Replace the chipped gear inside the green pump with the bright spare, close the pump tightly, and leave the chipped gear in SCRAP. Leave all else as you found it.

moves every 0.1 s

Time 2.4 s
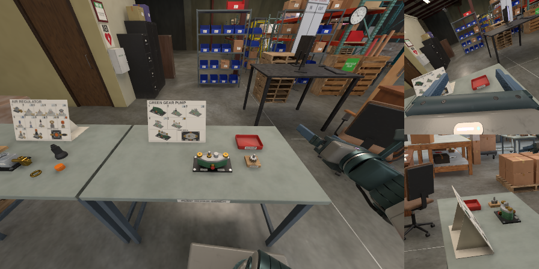C537 R591564336505511599595530492110e525534220

hold
R498501501499499499500
R496503503496497498500
R493506507492495496500
R489508510489492494500
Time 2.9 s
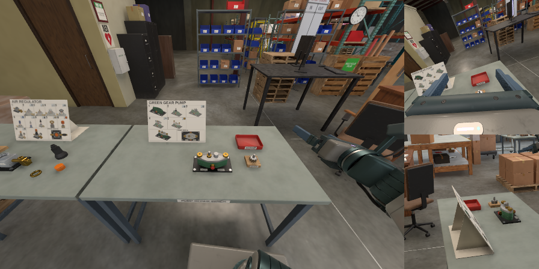C537 R588566338500519598597525495110e525534221

R485511513487491492500
R482512515486490491500
R479512518486490491500
R477512521486490492500
R475512523485490492500
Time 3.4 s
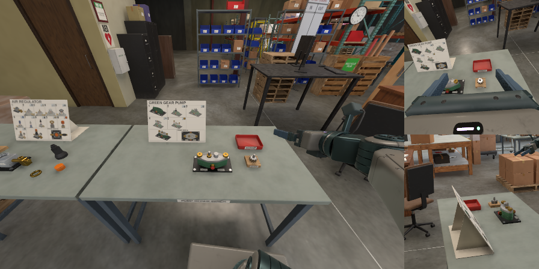C537 R577572348487543589599510509110e527531228

R474513524485490492460
R473514525486490491460
R472514525486490491460
R471515526486490491480
R471516527486490492500
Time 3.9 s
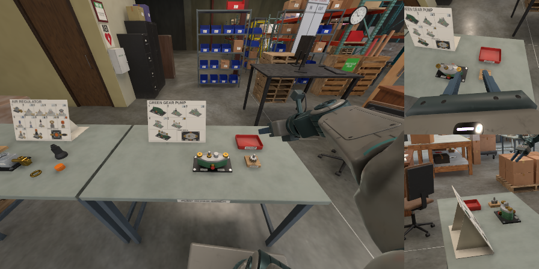C537 R562580361481567572597499526050e531527239

R472518527486490492500
R473520526485490492500
R473522525485489491500
R474523524486490491500
R475525523486490492500
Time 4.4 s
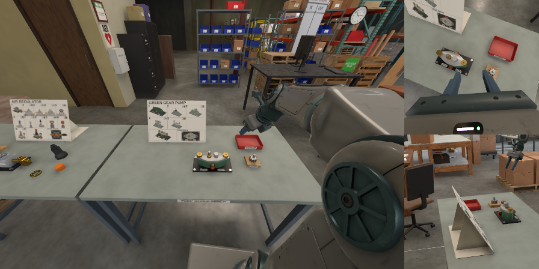C537 R547591374482586548589494545050e539525258

R477527521486490492500
R480530520486490492500
R481532518486490491500
R483534515486490491500
R486537512486490491500
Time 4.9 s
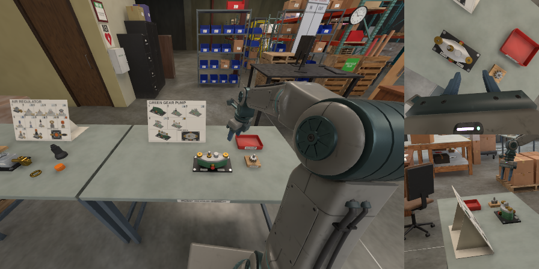C537 R537608383490597521578495562050e548529282

R490539509486490492500
R494541505487490493500
R498535502489492494500
R499525500493494495500
R499514500496497497500
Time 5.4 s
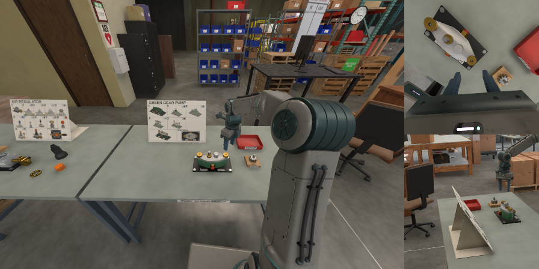C537 R534625384499600501569500573050e549536301

hold
hold
hold
R500501500
R499509502
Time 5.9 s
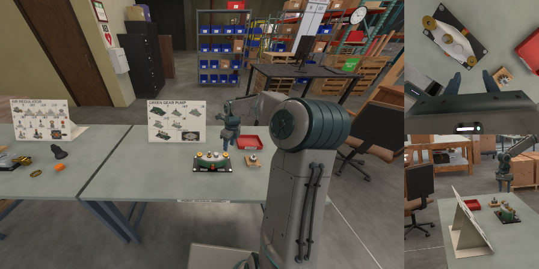C537 R534627385500600500568500573050e549537302

R498517503
R496526505
R496531506
R497529505
R498524503
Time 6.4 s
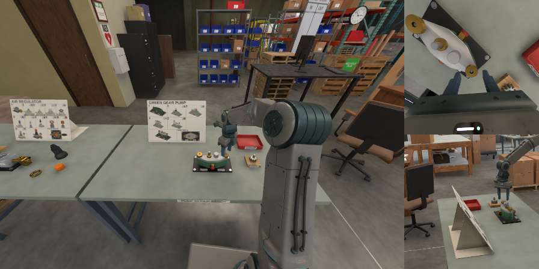C537 R532640387500600500568500573050e549541309

R499518501
R500515501
R500508500
hold
hold
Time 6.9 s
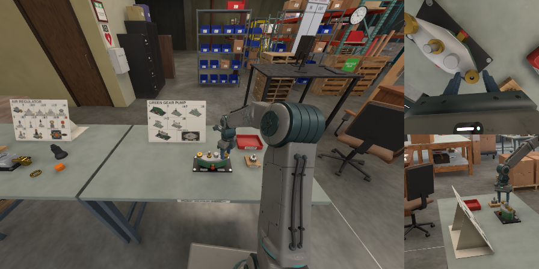C537 R532645387500600500568500573050e549542312

R500500500500499500460
R500500500500499500460
R500500500500500500460
hold
hold
hold
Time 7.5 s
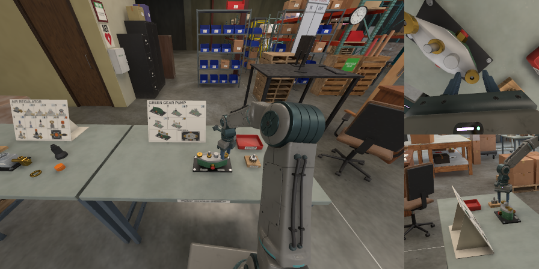C537 R532645387500600500568500573035e549542312

R500500500500500500465
hold
hold
hold
R500500500499477500500
R500500500499454500500e514503502
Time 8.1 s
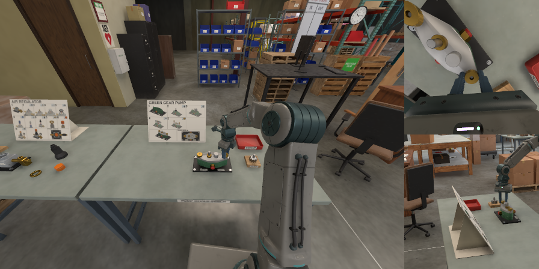C537 R532645387500600500550500586030e550543312

R500500500499443500500
R500500500498442500500
R500501500498442499500e517506504
R500501501498443499500
R500501501498443500500
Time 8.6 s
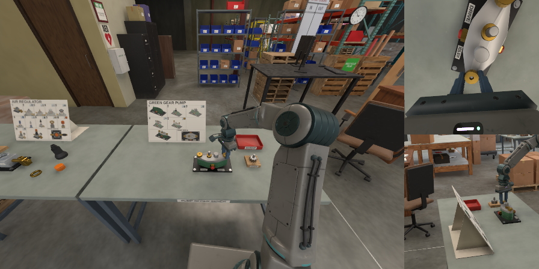C537 R532645387500600500451500587030e558545313

R500501501498442500500e519508505
R500501502498442499500
R500501502498443499500
R500501502498443499500e519511506
R499501502499442499500
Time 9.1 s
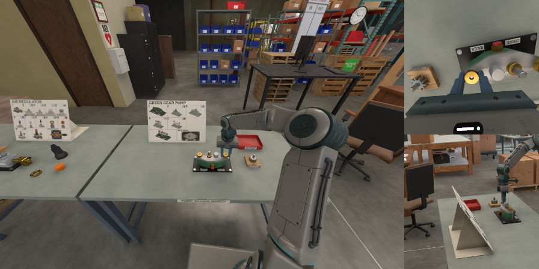C537 R532645387500600500400500502030e568549315

R499502503499442499500
R499502503499442499500e519514507
R498502503499442499500
R498502503499443500500
R498502503499443500500e518518507
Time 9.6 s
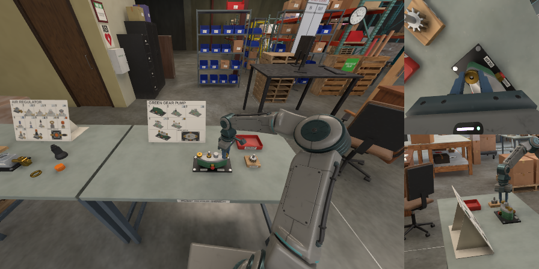C537 R533645387500600500448500415030e577555317

R497502503499442500500
R497502503499442500500e518520508
R497502502498442500500
R497502502498442500500
R497502502498446500500e514520508
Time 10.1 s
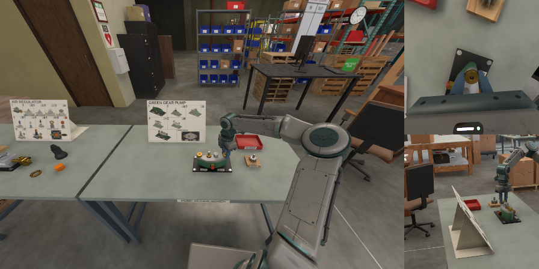C537 R533645387501600500548500412030e586564320

R497502502499466500500
R497502502499487501500
hold
hold
R500500501500500500500
hold
